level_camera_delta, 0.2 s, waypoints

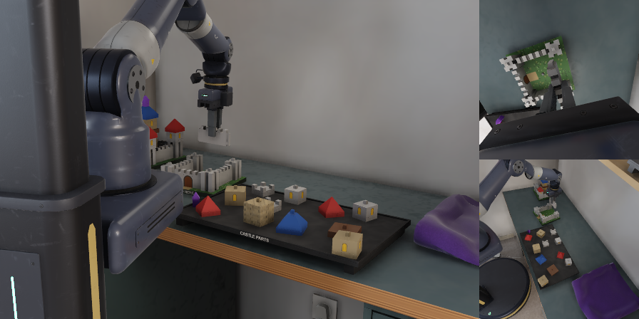R -67 326 1572, -4 100 2, 47 0 88, 13. Base. Camera 1202, 0 25 97, 100 -1 0

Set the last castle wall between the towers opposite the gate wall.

R498515508501500500487 B500500500
